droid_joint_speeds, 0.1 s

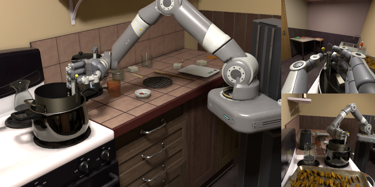R joints 47 43 8 95 54 104 -85, 683 -179 1164, 66 75 1, 75 -66 8, 23, tips 0 -25 176, 30 20 178, 0 21 178, -30 21 178. Torso joints 784. Base. Camera 776 1063 1575, -26 -89 -37, -96 29 -5

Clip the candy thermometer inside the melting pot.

[0.00, 0.00, 0.00, 0.00, 0.00, 0.00, 0.00, 0.79, 0.000, -0.036, -0.001, 0.000, 0.058, 0.000, 0.000, 0.038, -0.001, 0.000, 0.037, -0.003, 0.000, 0.000, 0.000, 0.00]
